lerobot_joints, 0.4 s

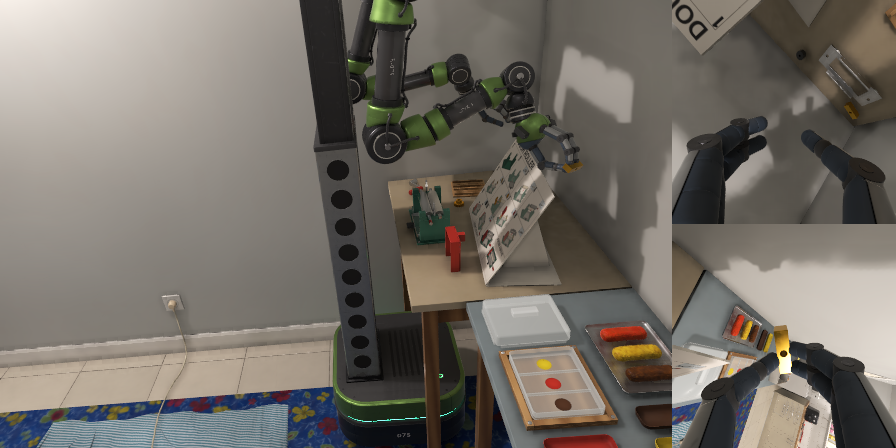R joints -5 -16 130 -24 -107 49, 417 -334 1144, 48 -75 -46, 38 -29 88, 9, tips 0 -13 145, 12 13 146, -12 13 147. L joints -7 -28 128 -20 -78 -38, 427 204 1064, 75 -24 -62, -27 74 -62, 37, tips 0 28 145, 12 -26 147, -12 -26 146. Torso joints 830. Base. Camera -43 -1403 1659, -7 86 -50, 99 1 -12
{"right_j1.pos": -5.3, "right_j2.pos": -16.5, "right_j3.pos": 130.3, "right_j4.pos": -24.1, "right_j5.pos": -106.9, "right_j6.pos": 48.5, "right_grip.pos": 7, "right_thumb_x.pos": 0.0, "right_thumb_y.pos": -12.8, "right_thumb_z.pos": 145.1, "right_index_x.pos": 11.5, "right_index_y.pos": 12.9, "right_index_z.pos": 146.2, "right_middle_x.pos": -11.5, "right_middle_y.pos": 13.3, "right_middle_z.pos": 146.5, "left_j1.pos": -6.8, "left_j2.pos": -28.2, "left_j3.pos": 128.2, "left_j4.pos": -20.4, "left_j5.pos": -78.0, "left_j6.pos": -38.1, "left_grip.pos": 29, "left_thumb_x.pos": 0.0, "left_thumb_y.pos": 27.6, "left_thumb_z.pos": 145.1, "left_index_x.pos": 11.5, "left_index_y.pos": -26.2, "left_index_z.pos": 146.8, "left_middle_x.pos": -11.5, "left_middle_y.pos": -26.1, "left_middle_z.pos": 146.3, "t1.pos": 830.0, "forward.pos": 0.0, "left.pos": 0.0, "turn_left.pos": 0.0}

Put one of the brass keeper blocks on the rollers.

{"right_j1.pos": -12.1, "right_j2.pos": -21.6, "right_j3.pos": 135.0, "right_j4.pos": -9.1, "right_j5.pos": -107.2, "right_j6.pos": 72.8, "right_grip.pos": 0, "right_thumb_x.pos": 0.0, "right_thumb_y.pos": -0.9, "right_thumb_z.pos": 140.5, "right_index_x.pos": 11.5, "right_index_y.pos": 1.7, "right_index_z.pos": 141.6, "right_middle_x.pos": -11.5, "right_middle_y.pos": 2.1, "right_middle_z.pos": 142.4, "left_j1.pos": -6.8, "left_j2.pos": -28.2, "left_j3.pos": 128.2, "left_j4.pos": -20.3, "left_j5.pos": -78.1, "left_j6.pos": -38.1, "left_grip.pos": 29, "left_thumb_x.pos": 0.0, "left_thumb_y.pos": 26.9, "left_thumb_z.pos": 145.1, "left_index_x.pos": 11.5, "left_index_y.pos": -25.7, "left_index_z.pos": 146.3, "left_middle_x.pos": -11.5, "left_middle_y.pos": -26.2, "left_middle_z.pos": 146.3, "t1.pos": 830.0, "forward.pos": 0.0, "left.pos": 0.1, "turn_left.pos": 0.0}
